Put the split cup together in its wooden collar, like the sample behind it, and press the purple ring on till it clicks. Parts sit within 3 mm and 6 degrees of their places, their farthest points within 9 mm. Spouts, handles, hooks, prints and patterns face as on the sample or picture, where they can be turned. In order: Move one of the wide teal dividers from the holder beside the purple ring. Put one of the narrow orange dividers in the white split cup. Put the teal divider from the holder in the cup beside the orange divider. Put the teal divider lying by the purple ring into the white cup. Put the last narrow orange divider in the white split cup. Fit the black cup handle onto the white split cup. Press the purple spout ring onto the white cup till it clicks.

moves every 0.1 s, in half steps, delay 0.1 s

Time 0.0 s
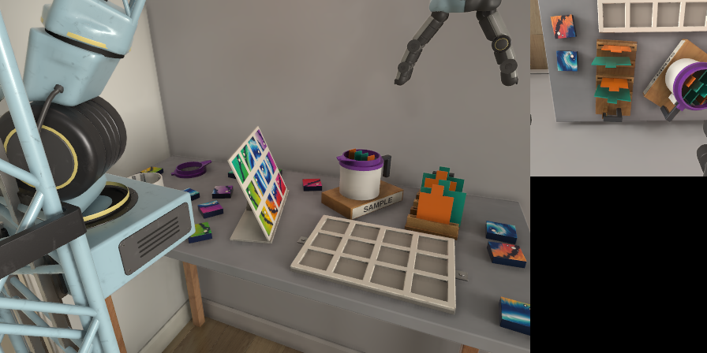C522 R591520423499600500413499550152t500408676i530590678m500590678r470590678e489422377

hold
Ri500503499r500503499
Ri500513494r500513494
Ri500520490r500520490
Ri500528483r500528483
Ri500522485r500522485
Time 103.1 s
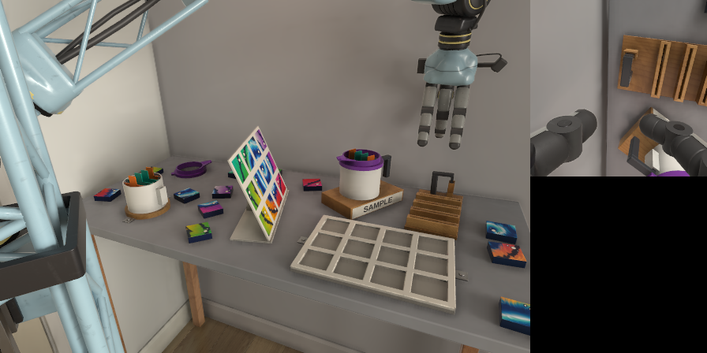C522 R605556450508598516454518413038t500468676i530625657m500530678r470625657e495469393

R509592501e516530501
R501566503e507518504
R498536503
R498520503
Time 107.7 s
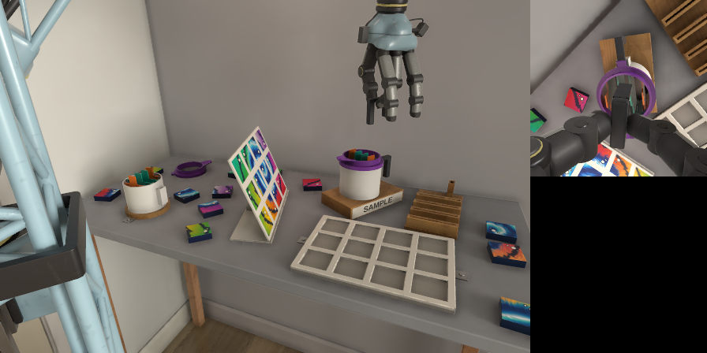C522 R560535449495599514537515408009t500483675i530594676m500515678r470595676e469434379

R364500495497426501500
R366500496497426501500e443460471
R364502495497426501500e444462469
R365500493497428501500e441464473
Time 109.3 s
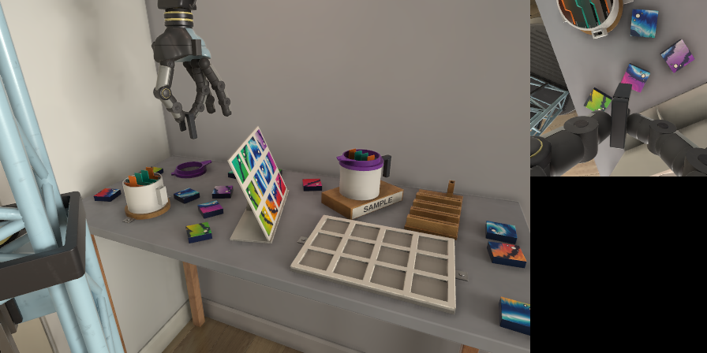C522 R451538445495600494565508576009t500483675i530594676m500515678r470595676e413408360

R443608497502470501500
R471610498502484501500
R487592501
R497564501
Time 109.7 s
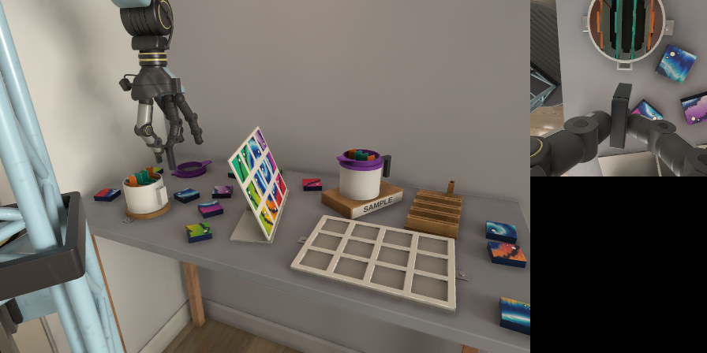C522 R438558444497600493544507590009t500483675i530594676m500515678r470595676e421410367

R501536498503502499500
R499520497503500499500
R500508500
hold
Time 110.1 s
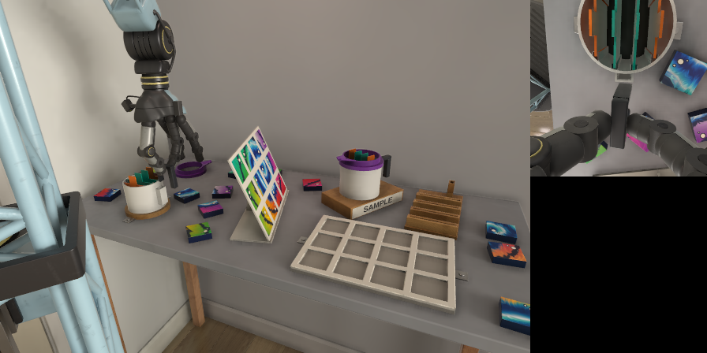C522 R437568444497600494544507590009t500483675i530594676m500515678r470595676e427412373

hold
hold
R499502502497500501500
R496506502493500500500
R495508504491498499500
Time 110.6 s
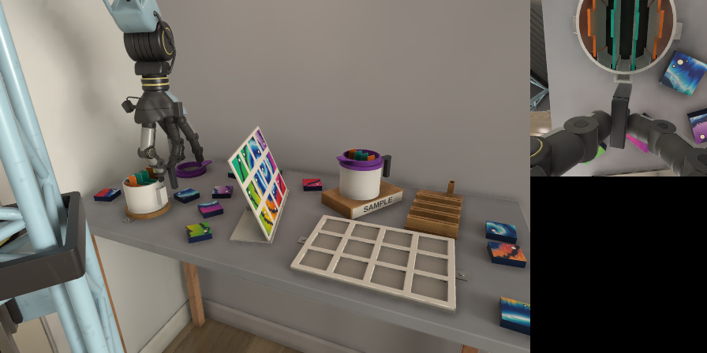C522 R437569444497600494543507590009t500483675i530594676m500515678r470595676e427413373

R492508505488498500500
R492506505490498501500
R495508504
R497508501497500501500
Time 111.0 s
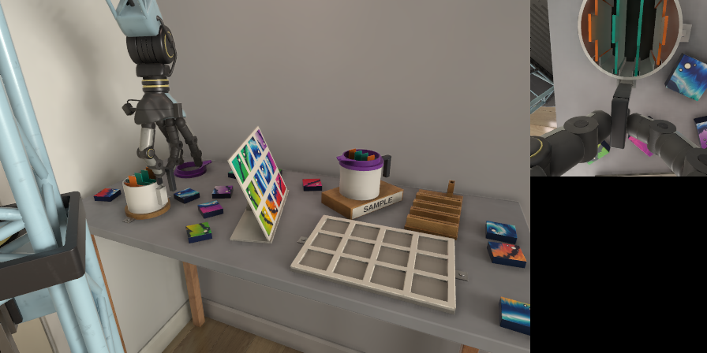C522 R436570445497599486542513590009t500483675i530594676m500515678r470595676e430415378

R498508499
R500508500
R500508500
R498508499
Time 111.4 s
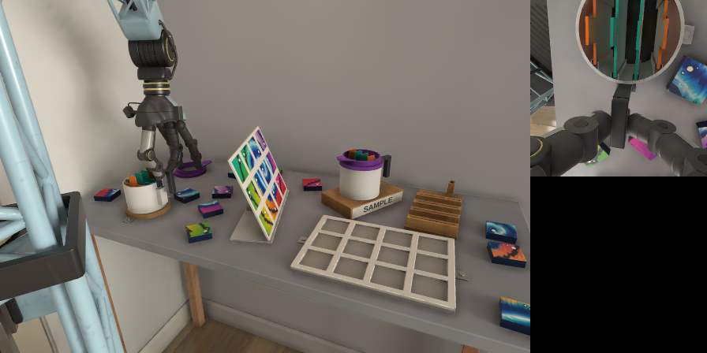C522 R436572445497599485542515589009t500483675i530594676m500515678r470595676e432416380

R500510500
R500508500
hold
hold
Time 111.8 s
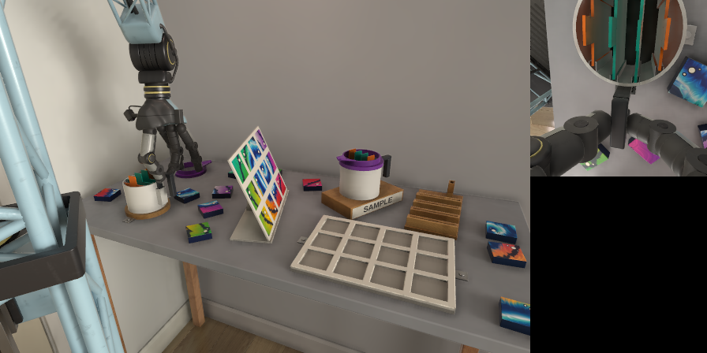C522 R436574445497599485542515589009t500483675i530594676m500515678r470595676e433416381

hold
R500508500
R500518500e516508512
R500528500e522514518
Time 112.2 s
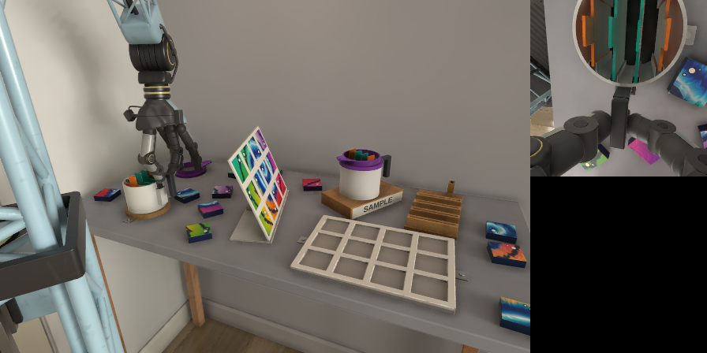C522 R436574445497599485542515589009t500483675i530594676m500515678r470595676e433417382

R500532500
R500528500
R499520502
R500512500
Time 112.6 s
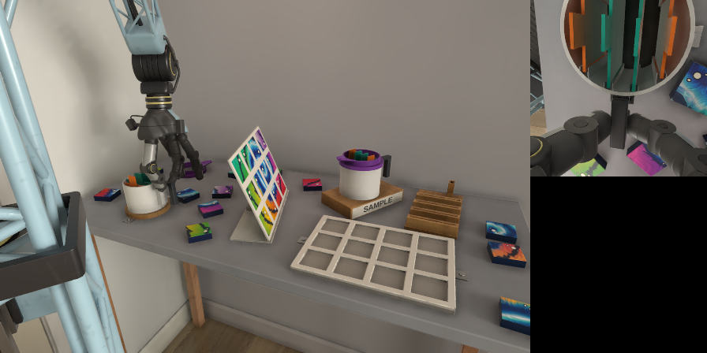C522 R436579445497599485542515589009t500483675i530594676m500515678r470595676e437419385

hold
hold
hold
Rt500503499m500494498
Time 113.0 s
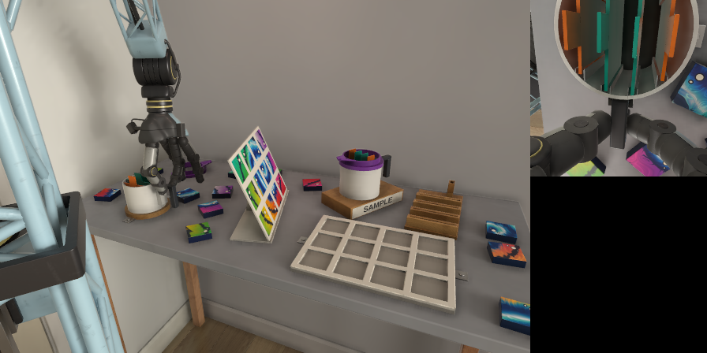C522 R436582445497599485542515589009t500483675i530594676m500515678r470595676e437420387

Rt500501500m500499500
Rt500499500m500501500
hold
Rt500499500m500500499
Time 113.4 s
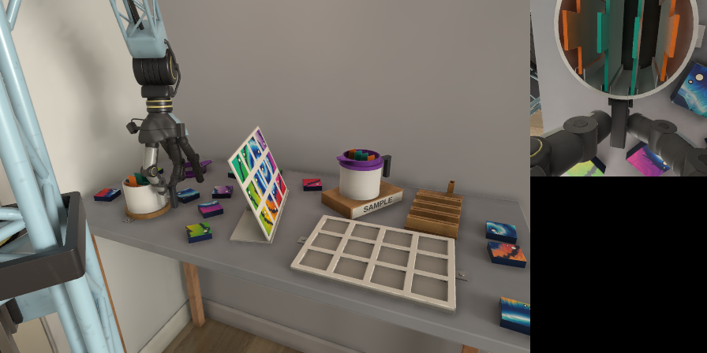C522 R436582445497599485542515589011t500482676i530594676m500517678r470595676e437420387

Rt500498500i500502499m500501500r500502499
Rt500495500i500504498m500505500r500504498
Rt500490500i500514493m500509500r500515492
Rt500488500i500522488m500511500r500517490
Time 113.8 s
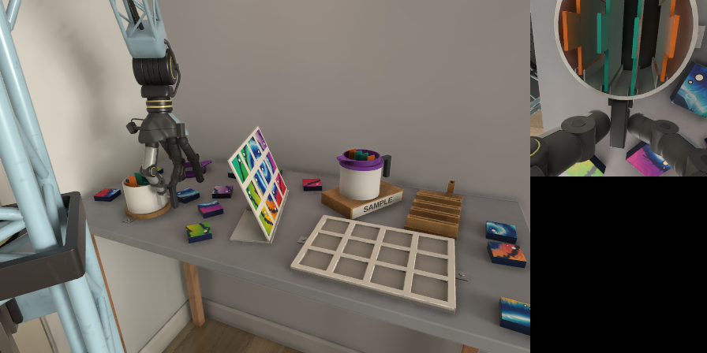C522 R436582445497599485542515589015t500480676i530596675m500518678r470596675e437420387

Rt500488500i500520488m500512500r500516490
Rt500488500i500515489m500512500r500514490
Rt500488500i500509493m500512500r500511492
Rt500487500i500506495m500511500r500509493
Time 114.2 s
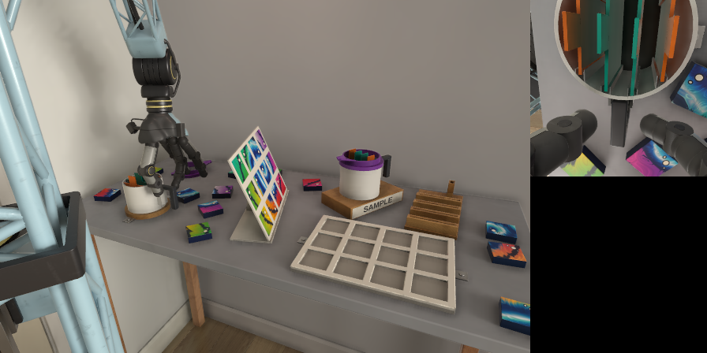C522 R436582445497599485542515589042t500467676i530618663m500532678r470615664e437420387

Rt500487500m500511500
Rt500487500i500501499m500512500
Rt500487500i500501499m500512500
Rt500488500m500512500
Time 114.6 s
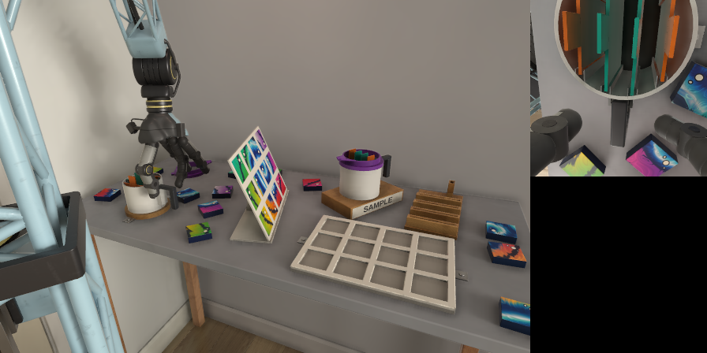C522 R436582445497599485542515589069t500452676i530624658m500545678r470624658e437420387

Rt500488500m500512500
Rt500488500m500512500
Rt500488500m500511500
hold
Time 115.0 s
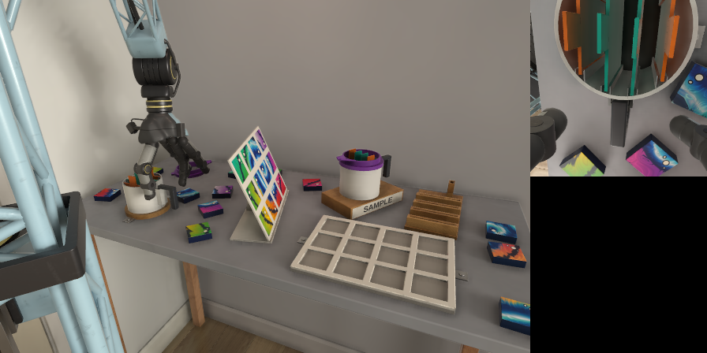C522 R436582445497599485542515589098t500439676i530624657m500560678r470624657e437420387

hold
hold
hold
hold
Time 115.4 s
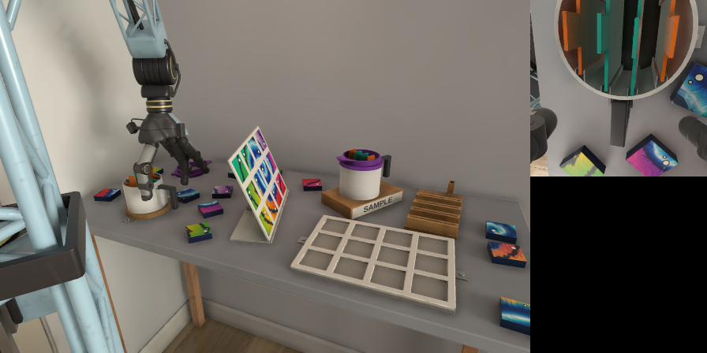C522 R436582445497599485542515589112t500431676i530624657m500567678r470624657e437420387

hold
R500490500
R500476500501500498500
R500452500503500499500
R499428502503500499500
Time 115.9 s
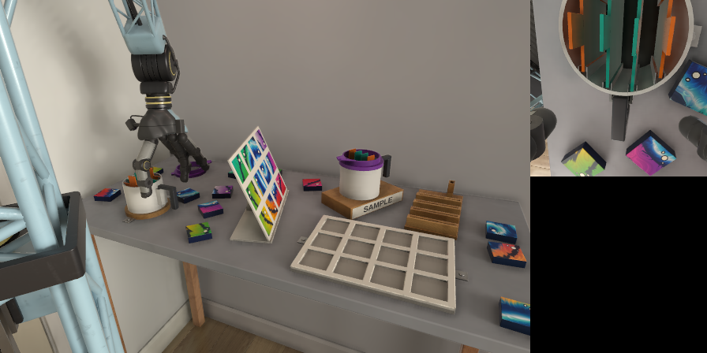C522 R436578445497599486542514590113t500431676i530624657m500567678r470624657e436419385

R499430525504494500500
R495456568504482500500e503502507
R496486601503476499500e534526547
R496500616503472499500e541536566
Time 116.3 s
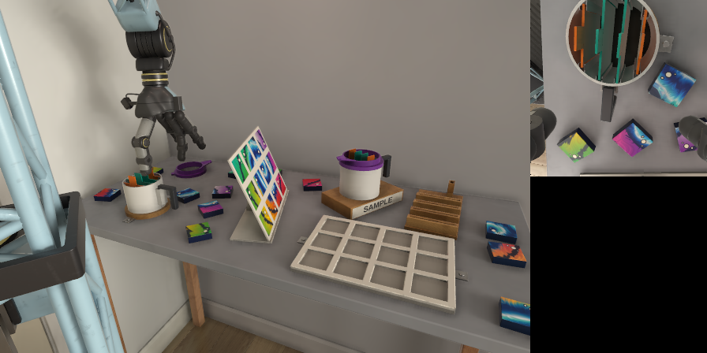C522 R435567454498599489535511593113t500431676i530624657m500567678r470624657e431415379

R495500614506472499500e538538568
R495500614507472500500
R496502616507472500500
R495502614506472501500
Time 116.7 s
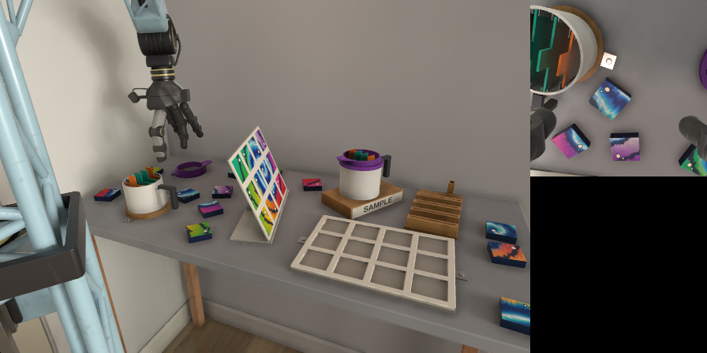C522 R435567474500600491519509598113t500431676i530624657m500567678r470624657e439423392

R493500613506472501500
R495502614507472500500e525552565
R494514612507472500500e526556568
R495532606506474501500e525564572
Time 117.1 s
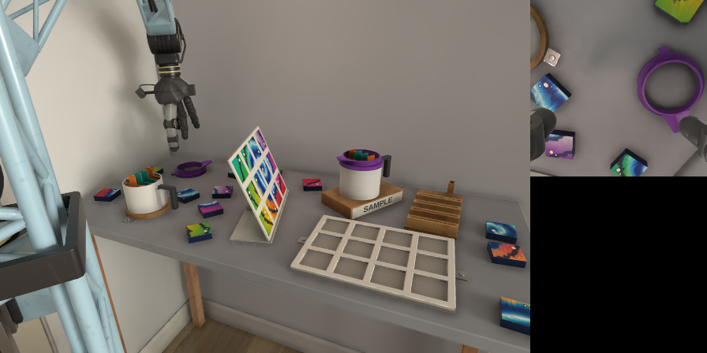C522 R434567500501600495497505600113t500431676i530624657m500567678r470624657e444432406

R496554585506480501500e520562569
R499576558506486501500e519558557
R497574531506492501500e512544541
R499556513e508528524
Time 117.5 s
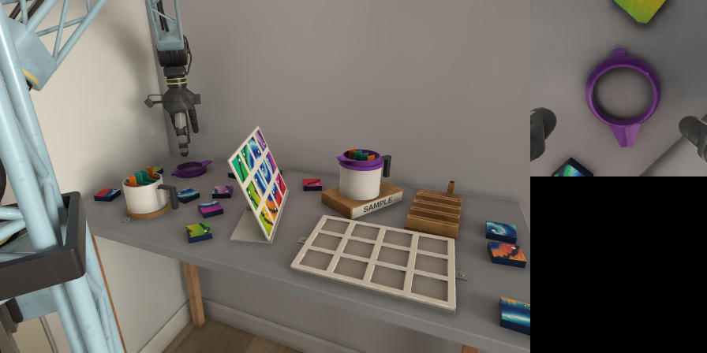C522 R433579516500600498484502599113t500431676i530625657m500567678r470624657e449445420

R501532503e504512509
R501518498503500499500e503504502
R501510498
hold
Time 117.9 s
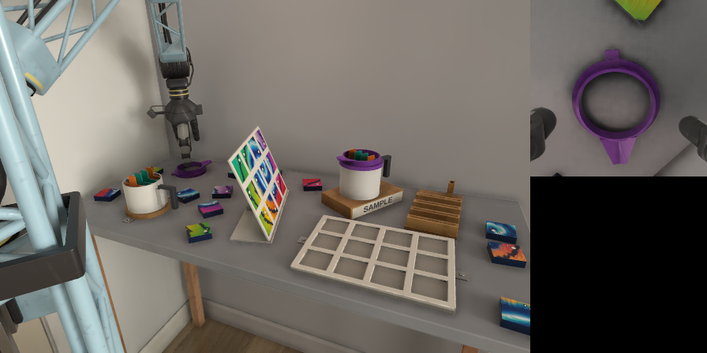C522 R433586517500600499483501599113t500431676i530625657m500567678r470624657e450450424

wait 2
R499510497500492500500t500505500m500498500
R499518497500484500500t500506500m500496500
R501530498500480500500
R501532498500484500500m500496500
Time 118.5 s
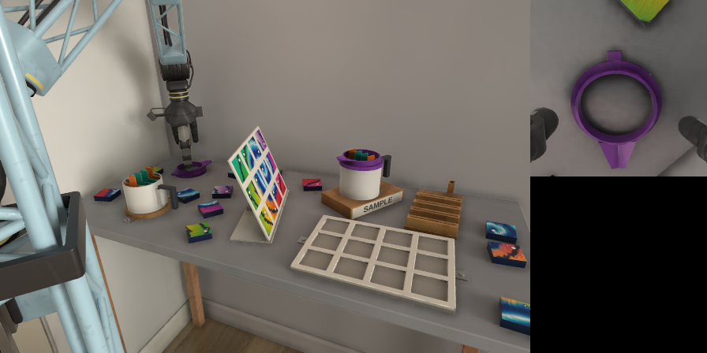C522 R433588517500600500478500598108t500434676i530625657m500565678r470624657e451451425

R501532498m500496500
R500526500m500496500
R499518502t500502500m500496500
R500510500t500503500m500496500
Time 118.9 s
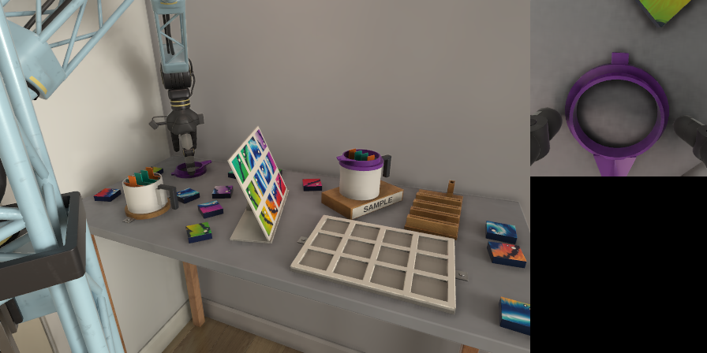C522 R433594517500600500471500596101t500436676i530625657m500561678r470624657e452454427

Rt500504500m500496500
Rt500504500m500496500
R500500500500498500500m500495500
Rt500503500m500495500
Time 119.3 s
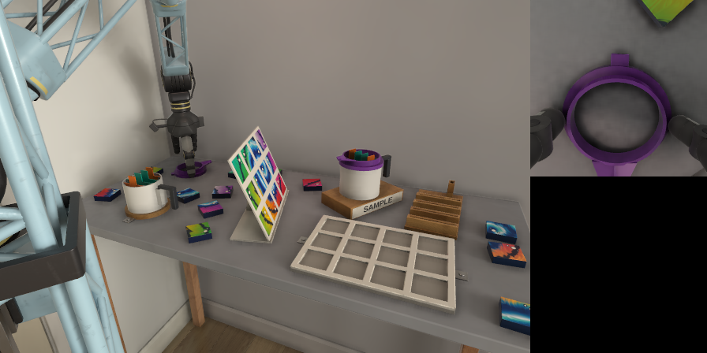C522 R433595517500600500471500596094t500439676i530625657m500556678r470624657e452455427

Rt500503500m500495500
Rt500504500m500495500
Rt500499500
Rm500495500
hold
Rm500495500
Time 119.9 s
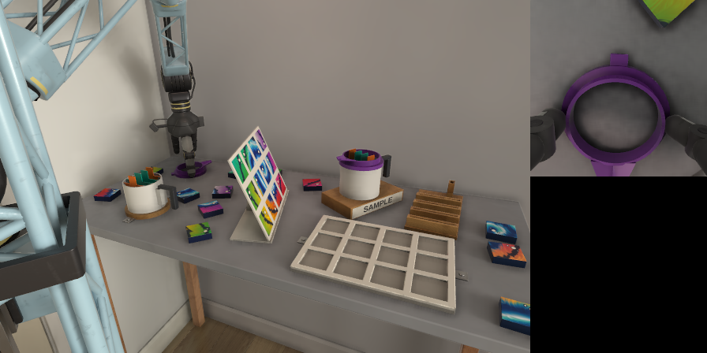C522 R433595517500600500470500595089t500440676i530625657m500552678r470624657e452455427

Rm500495500
hold
Rm500495500
hold
Rt500506500i500499501m500494499
Rt500513500i500494505m500485498r500495504
Rt500519499i500493506m500476496r500493506
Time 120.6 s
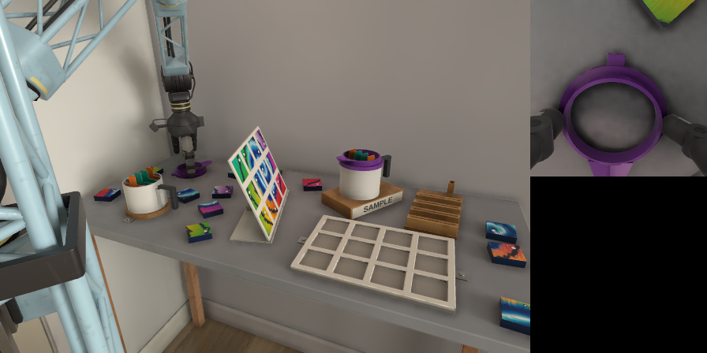C522 R433595517500600500470500595087t500439676i530624657m500549678r470624657e452455427

R500498500t500519499i500492506m500475496r500493506
R499494502t500519499i500492506m500474495r500492506
R499488502i500492506r500492506
R498480499i500492505r500492506
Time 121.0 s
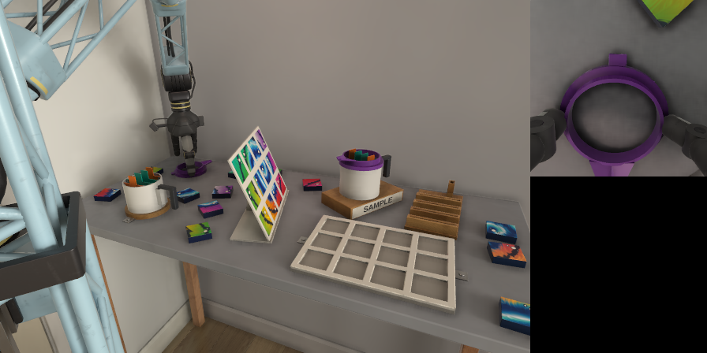C522 R433594517500600500470500596084t500441676i530614665m500549678r470615665e452454427

R499476497i500492505r500492505
R500478500i500492505r500492505
R500484500i500492505r500494504
Ri500492505r500493504
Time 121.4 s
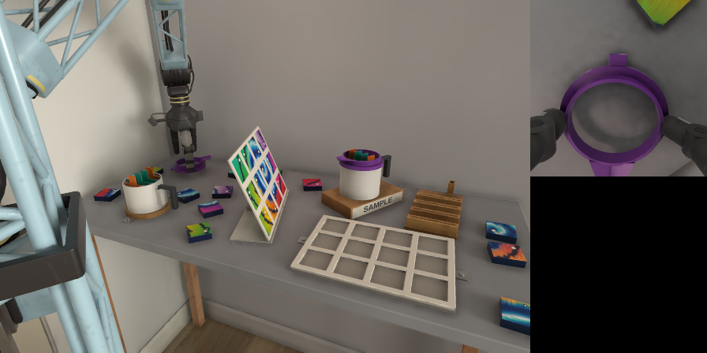C522 R433590517500600500470500595084t500441676i530605671m500549678r470606671e452452426

Ri500494503r500495502
Rr500498501
Rr500498501
R500496500i500497501r500496502
R500482500r500497501e504494490
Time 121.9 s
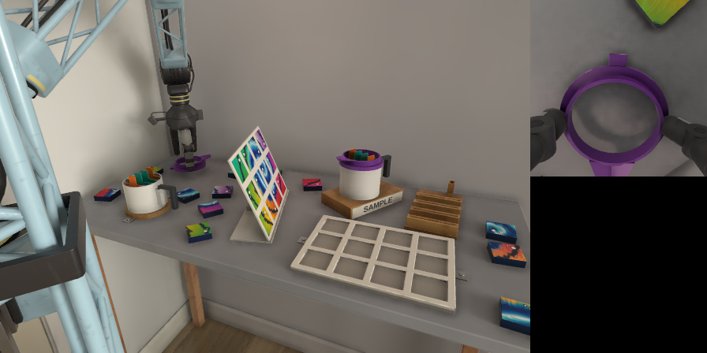C522 R433590517500600500470500595084t500441676i530598675m500549678r470600674e452452425

R499462497500496500500e503482480
R497430486500486500500r500498500e501464461
R492406471500470500500e502450444
R488406448500446500500e508444427
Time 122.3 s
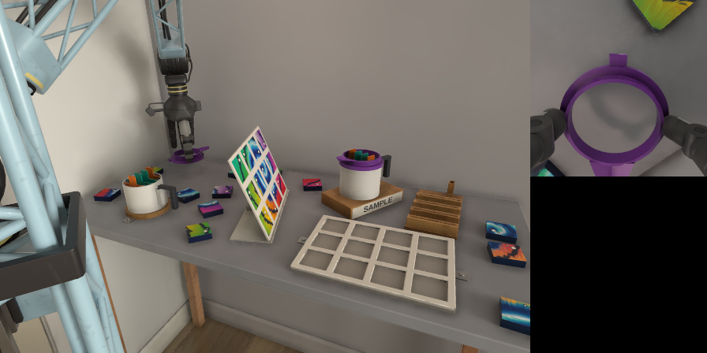C522 R433582516500600500467500594084t500441676i530595676m500549678r470597675e452448421

R483422428500424500500e517448421
R479448416498412499500e523458422
R479468414498408499500e527470430
R477486412497408501500e530480436
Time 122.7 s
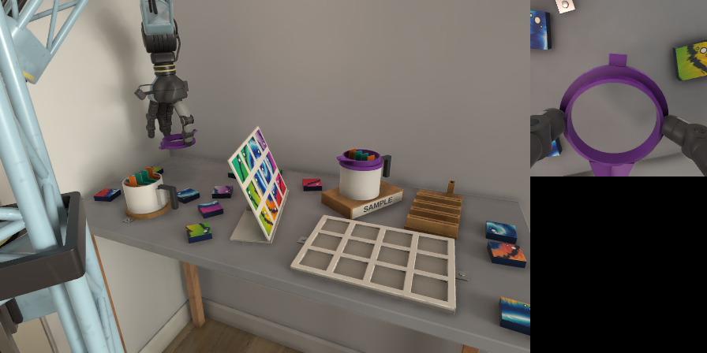C522 R429565501501600501422500563084t500441676i530595676m500548678r470595676e454437406

R479496414497408501500e533486440
R480500412497406501500e533490443
R480502412497406501500e535494444
R478502411497408501500e538498443
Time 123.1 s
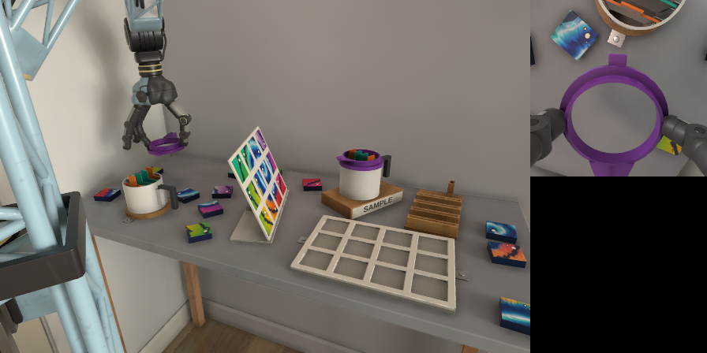C522 R425564483500600501400500502084t500441676i530595676m500548678r470595676e460433393

R477502412497408501500e541504446
R477502412497408501500e543508447
R477502415497408501500e546514449
R481508417497412501500e550520454
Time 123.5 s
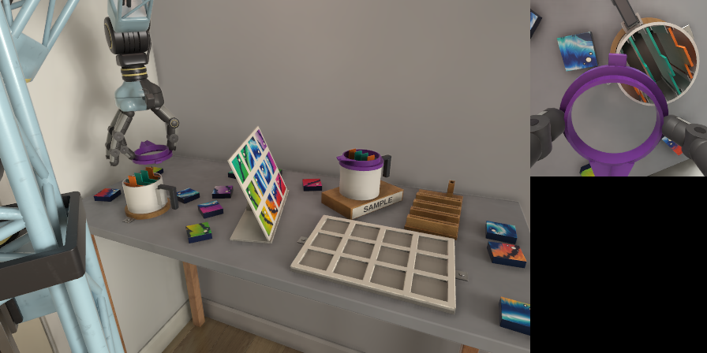C522 R420564466500600501419501441084t500441676i530595676m500548678r470595676e467433381

R482516427498420499500e548526464
R487526452500448500500e536524487
R493532477499476502500e521520508
R497526493497494501500e509512515
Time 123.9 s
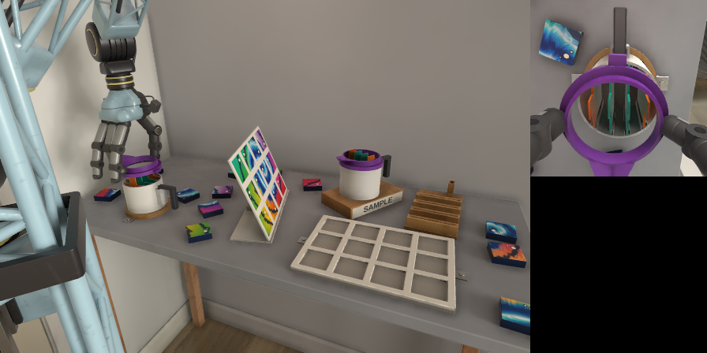C522 R417568453501600501455501411084t500441676i530595676m500548678r470595676e475437374

R498516499e503508511
R500506500e500502504
hold
hold
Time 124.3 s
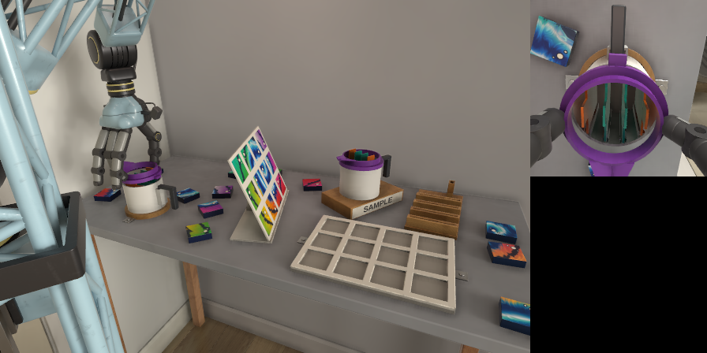C522 R417571453500600500456500410084t500441676i530595676m500548678r470595676e476439376

hold
hold
R497504501498498496500
R493506503494496491500
R493510503494498491500
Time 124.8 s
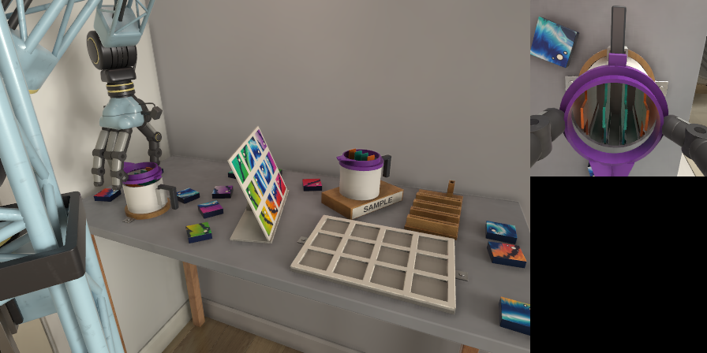C522 R417571453502600499457500410084t500441676i530595676m500548678r470595676e476439377

R496510502495500492500
R498508499
R499508502
R501506498
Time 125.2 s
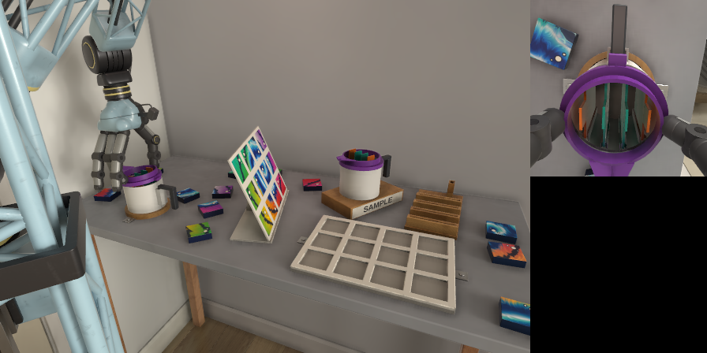C522 R416573453506600496457499410084t500441676i530595676m500548678r470595676e473438383

R507504497
R507504497502500504500
R507506497504500509500
R507508497505500510500
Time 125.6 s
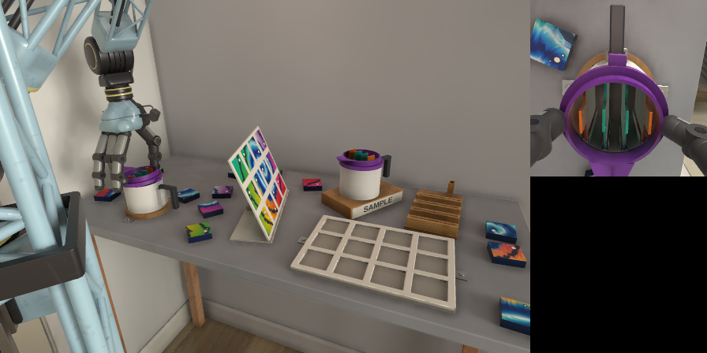C522 R417574453504600496457498410084t500441676i530595676m500548678r470595676e474439382

R505510496506500509500
R502514497
R501518498503498502500
R500522500
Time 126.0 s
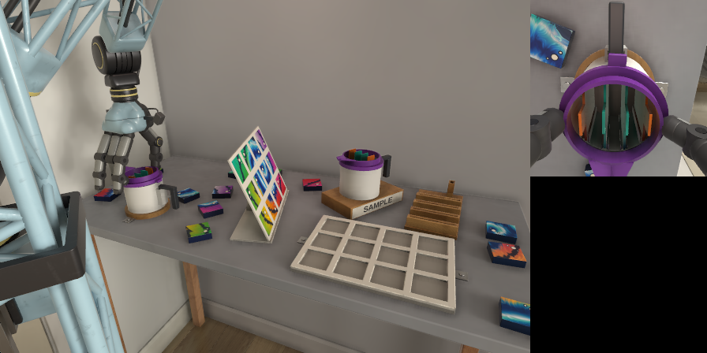C522 R417574453498600498457498410084t500440676i530595676m500548677r470595676e478441378

R501526498
R501530498
R501534498
R500500500500500500500
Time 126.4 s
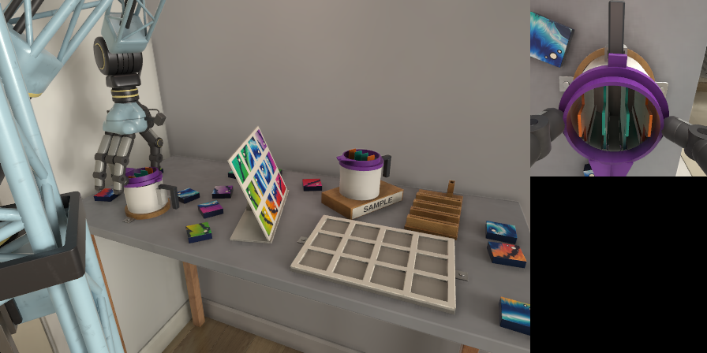C522 R417575453498600498458497409085t500440676i530595676m500549675r470595676e479442379

R500500500501500498500
hold
hold
hold
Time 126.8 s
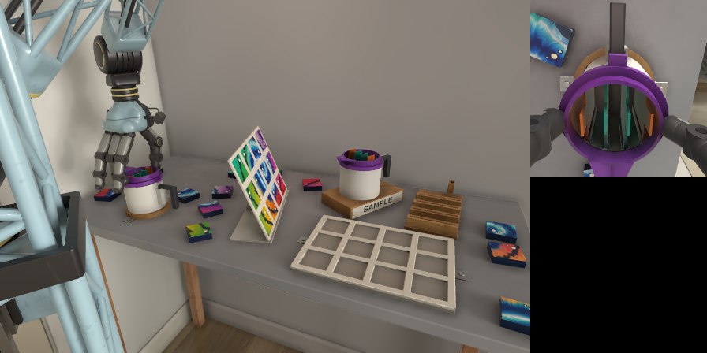C522 R417574453498600497458497409084t500441676i530595676m500548677r470595676e478442379

hold
R499502497506500499500
R499500497
R500498496503498499500
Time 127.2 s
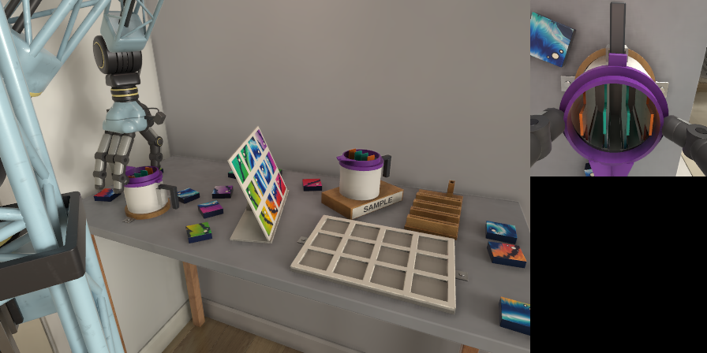C522 R417574453498600499458498409084t500441676i530595676m500548677r470595676e478441378

R502498497501494498500
R502498497501494498500
R501498498500496500500
R500498500500498500500
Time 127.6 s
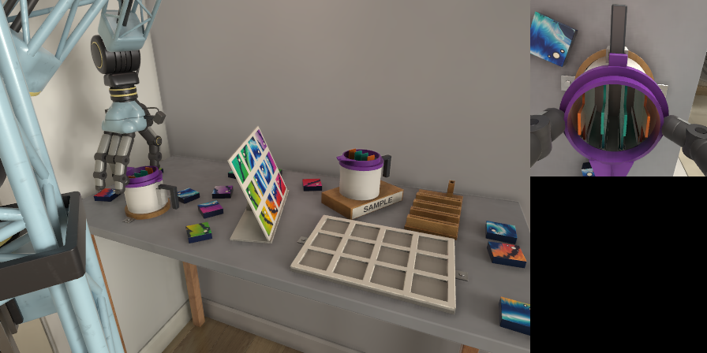C522 R417574452499600499461499408084t500441676i530595676m500548677r470595676e478441377

hold
hold
hold
hold
R497502501
